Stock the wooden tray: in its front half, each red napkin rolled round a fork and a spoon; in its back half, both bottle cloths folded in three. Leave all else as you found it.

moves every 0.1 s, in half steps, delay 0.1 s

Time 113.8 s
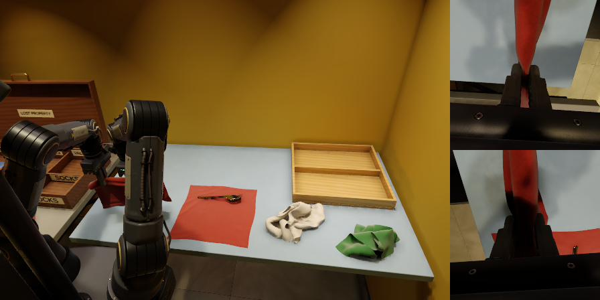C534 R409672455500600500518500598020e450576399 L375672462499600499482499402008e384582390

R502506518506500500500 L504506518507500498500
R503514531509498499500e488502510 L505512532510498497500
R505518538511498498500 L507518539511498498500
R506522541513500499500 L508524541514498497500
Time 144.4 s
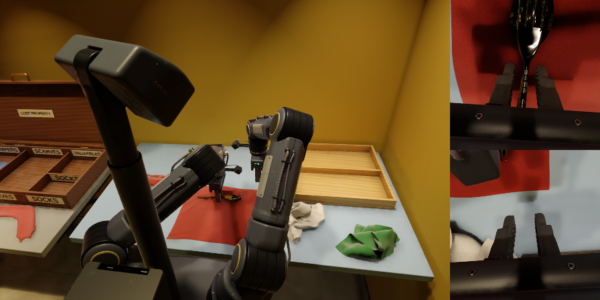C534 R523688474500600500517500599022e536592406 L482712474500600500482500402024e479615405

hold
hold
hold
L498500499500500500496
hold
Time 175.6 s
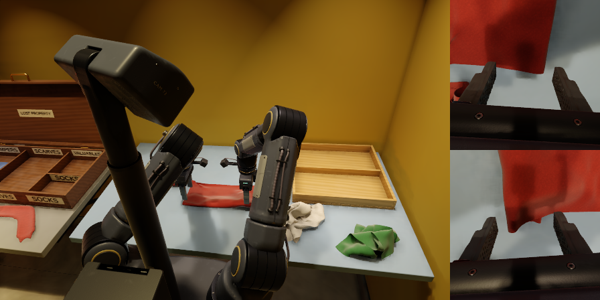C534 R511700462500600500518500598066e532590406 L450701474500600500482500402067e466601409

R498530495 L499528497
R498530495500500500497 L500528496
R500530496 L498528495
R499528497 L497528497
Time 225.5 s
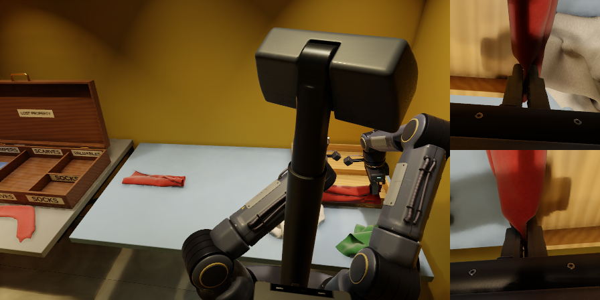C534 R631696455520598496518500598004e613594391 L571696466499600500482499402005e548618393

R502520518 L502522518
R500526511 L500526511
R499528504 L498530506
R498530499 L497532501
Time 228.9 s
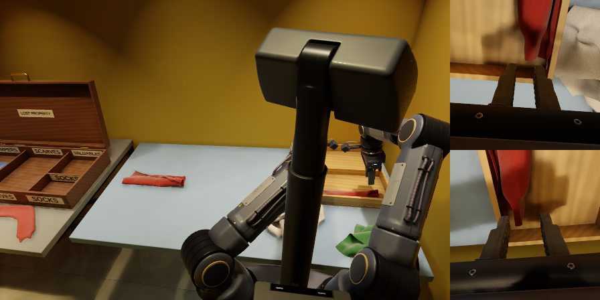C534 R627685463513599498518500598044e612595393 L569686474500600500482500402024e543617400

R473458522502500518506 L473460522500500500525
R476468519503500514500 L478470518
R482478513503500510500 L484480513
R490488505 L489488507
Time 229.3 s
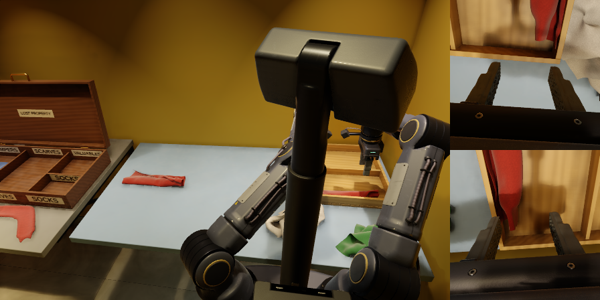C534 R622678468503600500518500598056e613596393 L564679478500600500482500402056e540615403

R496496500
hold
L499498497
hold
B500504500
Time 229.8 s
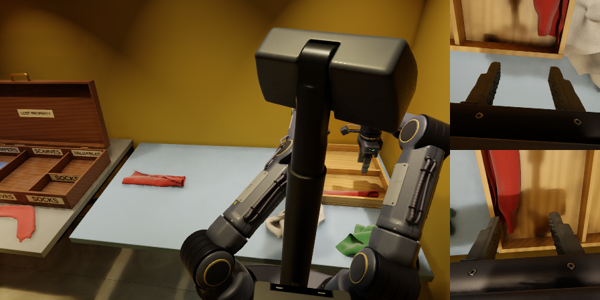C534 R621676469500600500518500598056e613596393 L563678479500600500482500402056e539615404

B500511500
R494498498500500500500 B500520500
B500529500
B500537500
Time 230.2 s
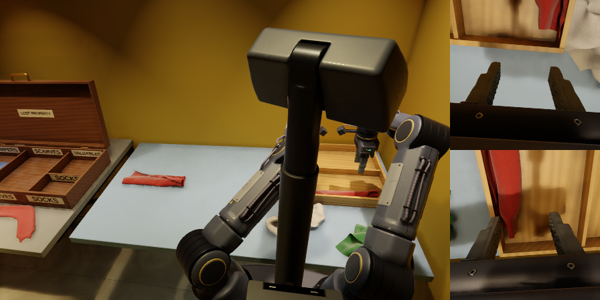C534 R617676470500600500518500598056e609596394 L559678480500600500482500402056e535615405

B500543499
B500549499
B500555500
B500560500
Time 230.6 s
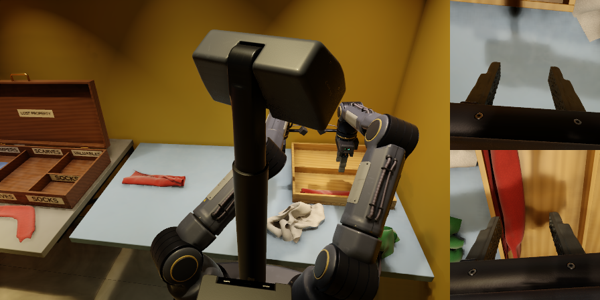C534 R596676473500600500518500598056e584596398 L538678484500600500482500402056e511615410

B500563500
B500566500
B500570500
B500571499
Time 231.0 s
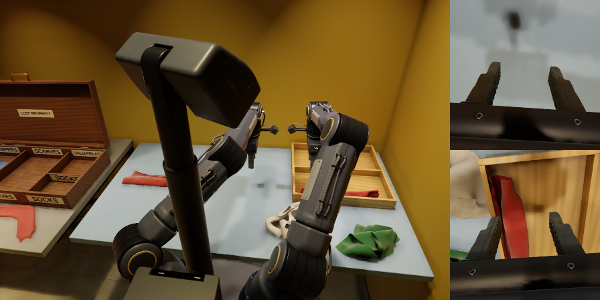C534 R572676478500600500518500598056e564596402 L514678488500600500482500402056e490615413

B500572499
B500569500
B500568500
B500564500
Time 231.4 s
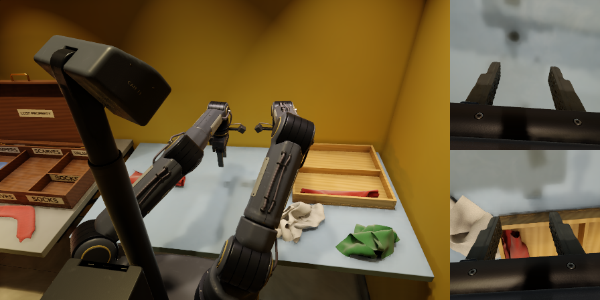C534 R542676483500600500519500598056e534596407 L484678494500600500481500402056e460615419

B499559500
B499554500
B500550499
B500543499
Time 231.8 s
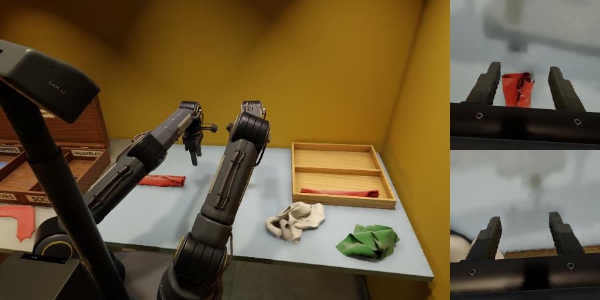C534 R513676488500600500519500598056e502596413 L455678499500600500481500402056e429615425

B500534500
B500528500
B500519500
B500511500
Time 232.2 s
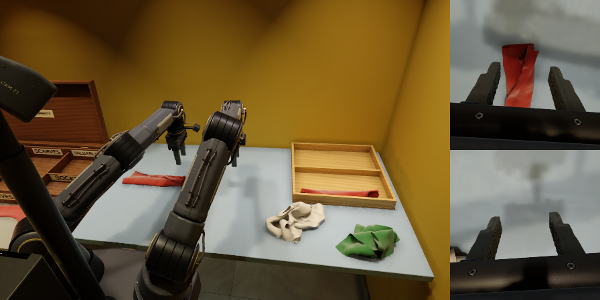C534 R500676490500600500519500598056e492596415 L442678501500600500481500402056e418615427

hold
hold
hold
hold
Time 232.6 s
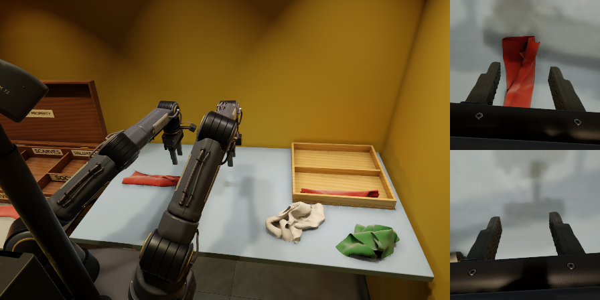C534 R497676491500600500519500598056e489596415 L440678502500600500481500402056e415615427

hold
R483502500500500500503 L483504500
R468508505500500500506 L465508502
R447516510 L445514505
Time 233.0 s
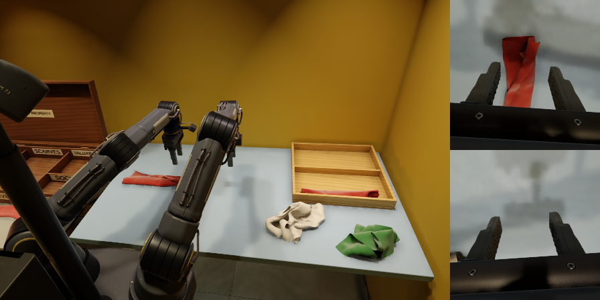C534 R496677491500600500519500598056e489596416 L439678502500600500481500402056e415615427

R432520511500500500510 L431520508500500500497
R425522512 L422524509
R424522514500500500504 L422524509
R427522513 L424524508
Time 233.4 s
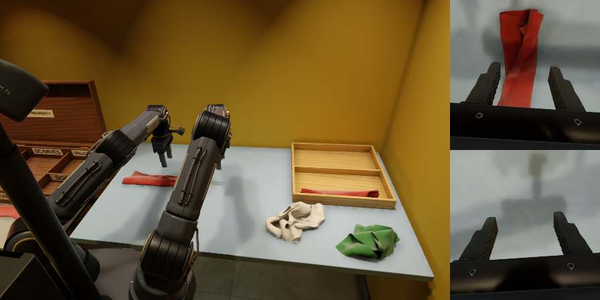C534 R483681494500600500519500598066e484597419 L425682504500600500481500402056e413612427

R427522513500500500504 L424522508
R427524513 L422522509
R427524513500498500504 L423522507
R427522513 L424522508
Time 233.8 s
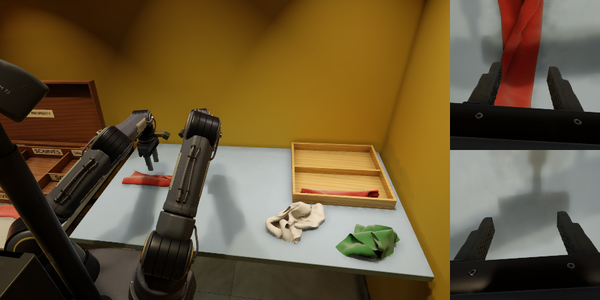C534 R467687497500600499519501598074e477600425 L408688507500600500481500402053e410610430

R427520513502500501504 L424522508500498500497
R427522513 L424524508
R427524513500500500504 L424524508
R429522514 L426522509
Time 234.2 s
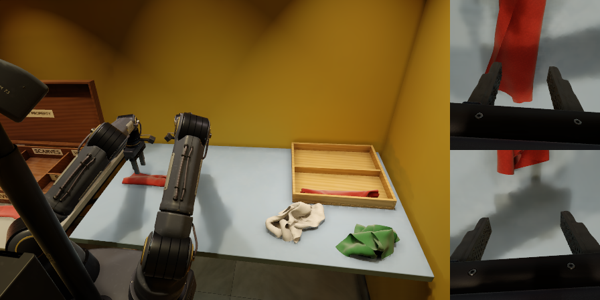C534 R450693501500600500518500598086e467604432 L390694509500600499482500402050e403610437

R429522514 L426522509
R445516509 L442518506
R462512505 L460512504
R482504502 L483504500
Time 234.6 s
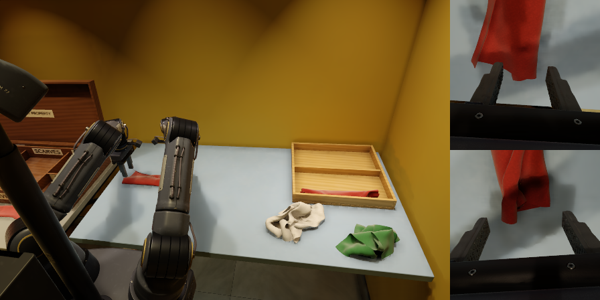C534 R437697504500600499518501598086e461608436 L377698511500600499482499402050e398611441

R494500500502500501503 L494500498
hold
hold
hold
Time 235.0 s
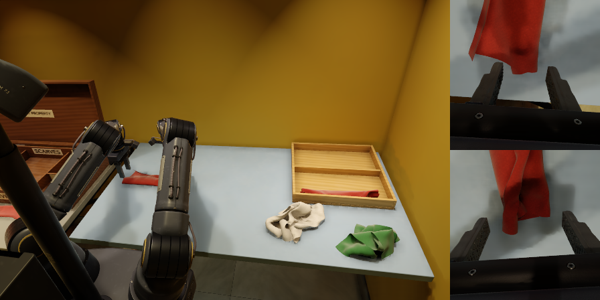C534 R435698505500600500518500598086e459609436 L374699511500600500482500402050e397611442

hold
hold
R501506498 L501504498
R501514498 L500512500
R501522496 L500520500
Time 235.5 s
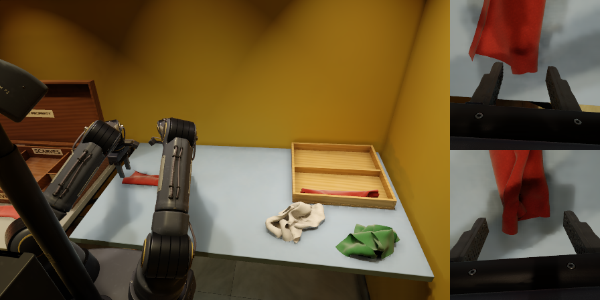C534 R435698505500600500518500598089e460609436 L374700511500600500482500402050e398611442

R501530496 L501526498
R501532496 L499528497
R501534496 L498530499
R501534496 L501530498
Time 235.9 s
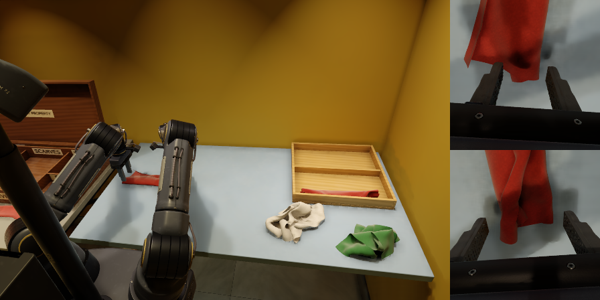C534 R435705504500600500518500598089e459613438 L374706512500600500482500402050e398615444

R501530498 L503528499
R501524498 L501522498
R499516497 L501514498
R499508497 L501506498
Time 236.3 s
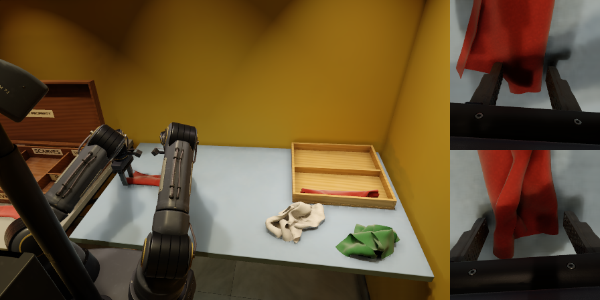C534 R435711504500600500518500598089e459615439 L375711512500600500482500402050e398617446

hold
R501498498 L498500499
hold
R501498498500500500496 L499500497500500500496
hold
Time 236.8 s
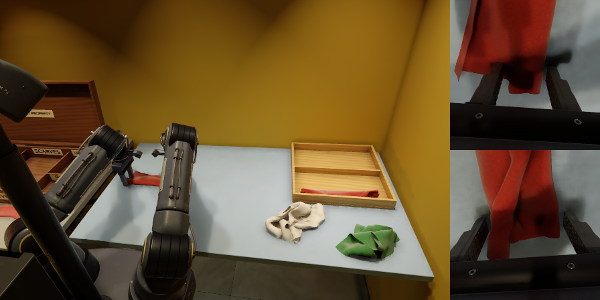C534 R435713504500600500518500598089e459615440 L375712512500600500482500402050e398618446

hold
hold
R499498497500500500496
hold
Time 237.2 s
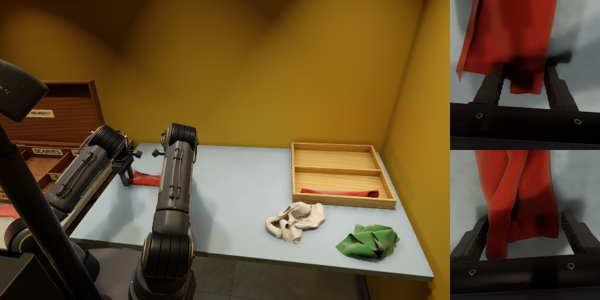C534 R435713504500600500518500598081e459615440 L375712512500600500482500402046e398618446

R501498498500500500496 L501500498500500500496
hold
R501498498500500500496
L499500497
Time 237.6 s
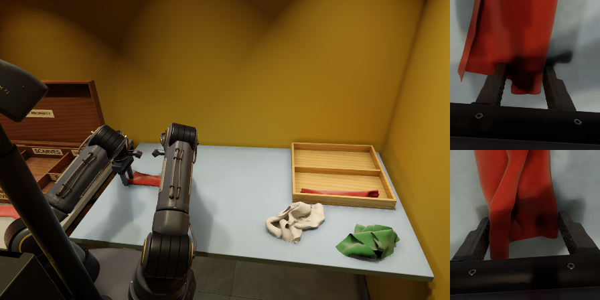C534 R435712504500600500518500598073e459615440 L375712512500600500482500402042e398618446

R498498499500500500496
hold
R499500497500500500497
hold
